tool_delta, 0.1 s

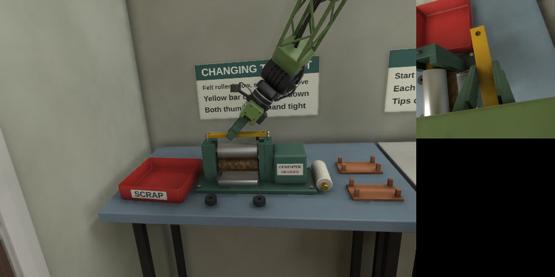R 33 312 887, -66 74 12, 18 0 98, 25. Base. Camera 411, -3 33 94, 100 9 0

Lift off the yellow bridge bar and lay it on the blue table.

R476527532499500500487 B500500500
